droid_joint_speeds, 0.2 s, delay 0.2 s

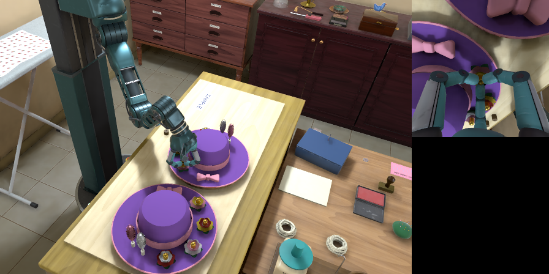R joints 33 42 96 22 -103 157, 529 -250 61, 0 0 -100, -100 -2 0, 10, tips 0 -12 135, 12 7 136, -12 7 136. Torso joints 597. Base. Camera 931 -1026 1001, -28 68 -68, 90 42 5

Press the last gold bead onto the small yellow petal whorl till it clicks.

[0.00, -0.01, -0.01, 0.00, 0.02, -0.01, 1.00, 0.000, 0.000, 0.000, 0.000, 0.000, 0.000, 0.000, 0.000, 0.000, 0.000, 0.000, 0.000, 0.00]
